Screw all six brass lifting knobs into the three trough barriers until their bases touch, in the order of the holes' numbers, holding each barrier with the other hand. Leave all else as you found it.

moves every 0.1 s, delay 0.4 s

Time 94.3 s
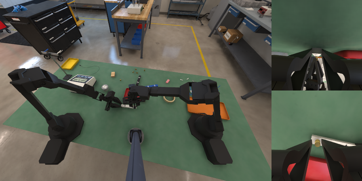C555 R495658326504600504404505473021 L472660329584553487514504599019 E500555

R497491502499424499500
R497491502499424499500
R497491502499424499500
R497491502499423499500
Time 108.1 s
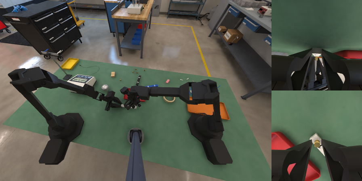C555 R495659326504600504442505419021 L472660329584553487514504599019 E500555

R497491503499423499500
R497491503499423499500
R496491503499423500500
R496491503499423500500
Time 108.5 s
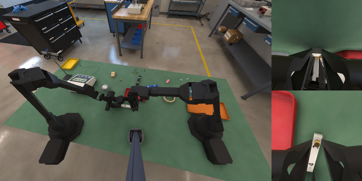C555 R495659326503600504527503404021 L472660329584553487514504599019 E500555

R496491503499424500500
R497491502499424499500
R498491502499424499500
R497491502499423499500
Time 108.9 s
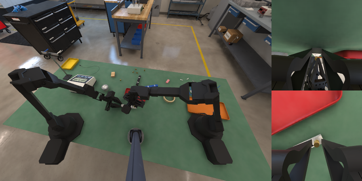C555 R495659326503600504592499462021 L472660329584553487514504599019 E500555

R497491503499428499500
R497491503500448500500
hold
R496491503501490502500
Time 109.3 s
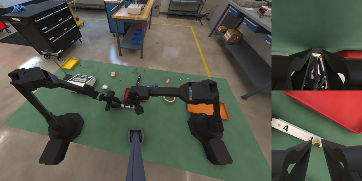C555 R495659326503600504588496548021 L472660329584553487514504599019 E500555

hold
R496491502501499503479
hold
hold
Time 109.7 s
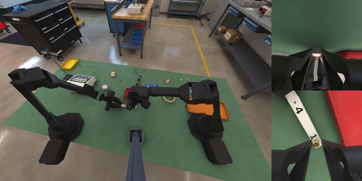C555 R495659326503600504549495587021 L472660329584553487514504599019 E500555

hold
R497491503501504502500
R497491502501524503500
R497491502502549504500
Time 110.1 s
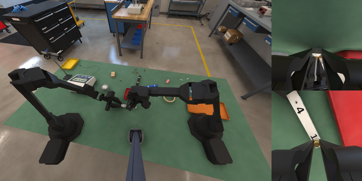C555 R495659326503600504548495587011 L472660329584553487514504599019 E500555

R497491502502567505500
R497492502502574505500
R497492502502576505500
R497492502502577506500
R497492502502577506500
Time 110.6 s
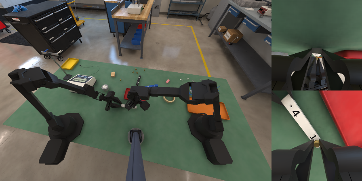C555 R495659326503600504567495574011 L472660329584553487514504599019 E500555

R497492502502578506500
R496492502502577506500
R496491502502578506500
R496491502502577506500
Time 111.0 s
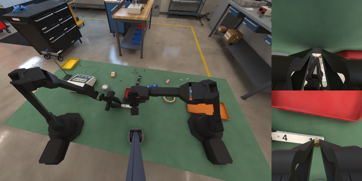C555 R495659326503600504600497497011 L472660329584553487514504599019 E500555

R496491502503577506500
R496491502503577506500
R496491502503577506500
R496491502503577506500
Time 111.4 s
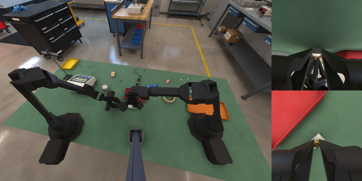C555 R495659326503600504560501420011 L472660329584553487514504599019 E500555

R496491502502577506500
R496491503502577506500
R496491503502577506500
R496491503502577505500
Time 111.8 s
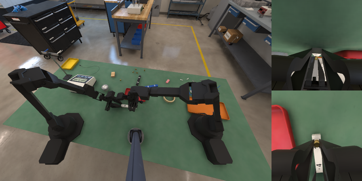C555 R495659326503600504475505403011 L472660329584553487514504599019 E500555

R497491503503578505500
R497491503503577505500
R497491503502577505500
R497491503502577505500
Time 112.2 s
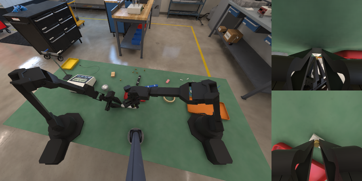C555 R495659326503600504409504459011 L472660329584553487514504599019 E500555

R497491503502577505500
R497491503502577505500
R497491503502573505510
R497491503502553504500
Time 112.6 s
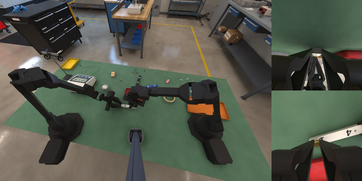C555 R495659326503600504411501546011 L472660329584553487514504599019 E500555

hold
R497491503501511503500
R496491503501499502500
R496491503500477501500
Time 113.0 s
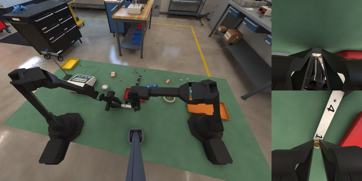C555 R495659326503600504479497598013 L472660329584553487514504599019 E500555

R497491502500452500500
R496491503499433500500
R495491503499426500500
R495491502499424499500
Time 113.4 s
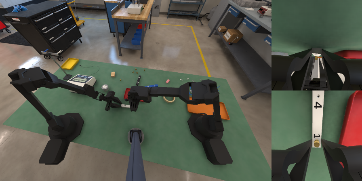C555 R495659326503600504503496600021 L472660329584553487514504599019 E500555

R496491503499424499500
R496491503499424499500
R495491503499423500500
R495491503499423500500
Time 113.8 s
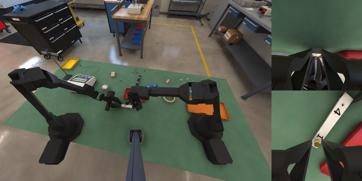C555 R495659326503600504442499581021 L472660329584553487514504599019 E500555

R495491503499423500500
R495491503499423499500
R496491503499424499500
R495491503500424499500
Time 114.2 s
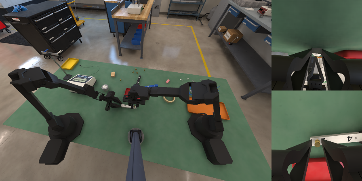C555 R495659326504600504400503506021 L472660329584553487514504599019 E500555

R495491503499424500500
R494491503499423500500
R495491502499423500500
R495491502499424500500
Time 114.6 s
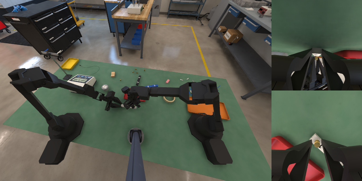C555 R495659326504600504433505426021 L472660329584553487514504599019 E500555

R495491502499423499500
R496491501499423499500
R496491501499423499500
R496490502499423499500
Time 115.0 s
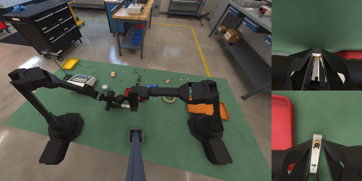C555 R495659326503600504517503401021 L472660329584553487514504599019 E500555

R496490502499423499500
R496490502499424499500
R496490502499424500500
R496490502499423500500
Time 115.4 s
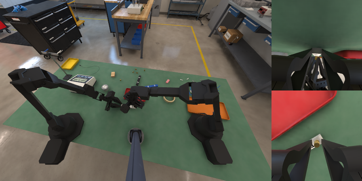C555 R495659326503600504587499451021 L472660329584553487514504599019 E500555

R496490501499427500500
R497490501500448500500
R497490501500472501500
hold
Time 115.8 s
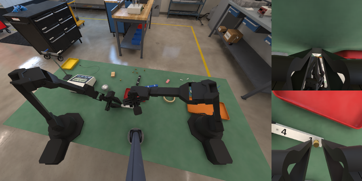C555 R495659326504600504593495537021 L472660329584553487514504599019 E500555

hold
R497490501501499502479
hold
hold
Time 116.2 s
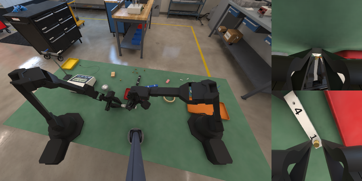C555 R495659326503600504550495586021 L472660329584553487514504599019 E500555

hold
R497490502501504503500
R497490502501525504500
R497490502502549505500
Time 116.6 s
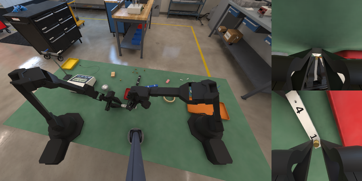C555 R495659326503600504548495588012 L472660329584553487514504599019 E500555

R497491502502567505500
R497491502502574506500
R497491502502577506500
R497491502502577506500
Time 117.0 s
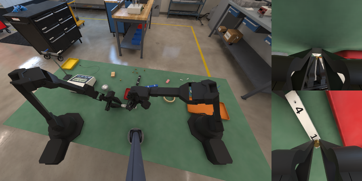C555 R495659326503600504554495584011 L472660329584553487514504599019 E500555

R497491502502577506500
R497491503502577506500
R497491502502577506500
R497491502502577506500
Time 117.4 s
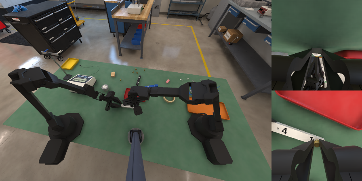C555 R495659326503600504598496519011 L472660329584553487514504599019 E500555

R497490502502578506500
R497490502502578506500
R497490502502577505500
R497490502502577505500
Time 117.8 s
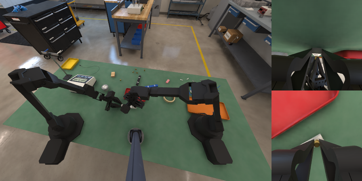C555 R495659326503600504576500435011 L472660329584553487514504599019 E500555

R497490502502577505500
R497490502502577505500
R497490502502577505500
R497491502502578505500
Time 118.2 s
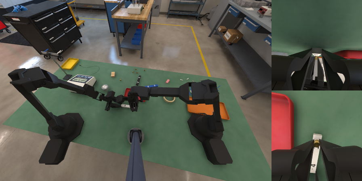C555 R495659326503600504497504400011 L472660329584553487514504599019 E500555

R497490502502577505500
R497490502503577505500
R497490502503577505500
R497490502503577505500
